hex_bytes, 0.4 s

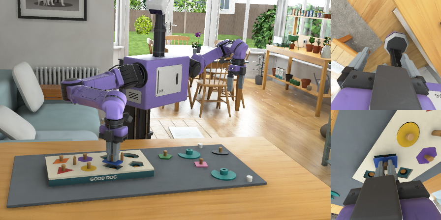R -166 577 1411, -1 100 -1, -93 0 37, 13. L 390 430 2091, 0 100 0, -66 0 -75, 94. Base. Camera 658, 1 26 96, 100 -5 0

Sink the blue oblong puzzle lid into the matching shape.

8007FE810800800800FF3800800800800800800000800800800
